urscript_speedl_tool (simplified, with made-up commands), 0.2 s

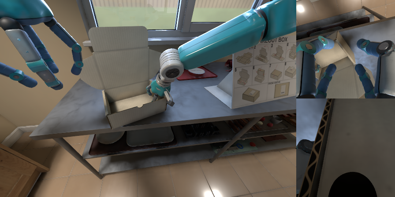R 40 304 391, -15 90 40, -89 -30 34, 48, tips 0 -31 123, 27 0 122, 0 31 123, -31 0 123. L -173 79 168, -1 100 8, -79 4 -62, 52, tips 0 33 123, 33 0 123, 0 -33 123, -33 0 123. Base. Head -7 39. Camera 326, 0 63 78, 100 0 0

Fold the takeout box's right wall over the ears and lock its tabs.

right: speedl(in_tool([-0.036, 0.040, -0.109, 0.00, 0.00, 0.00]), a=5)
right: rq_move(155)
right: set_thumb([0.000, 0.000, 0.000])
right: set_index([0.018, 0.000, 0.000])
right: set_middle([0.000, 0.010, 0.002])
right: set_ring([-0.009, 0.000, 0.001])
left: speedl(in_tool([0.000, 0.000, 0.000, 0.00, 0.00, 0.00]), a=5)
left: rq_move(148)
left: set_thumb([0.000, 0.000, 0.000])
left: set_index([0.000, 0.000, 0.000])
left: set_middle([0.000, 0.000, 0.000])
left: set_ring([0.000, 0.000, 0.000])
set_base([0.000, 0.000, 0.00])
set_head([0.00, 0.00])
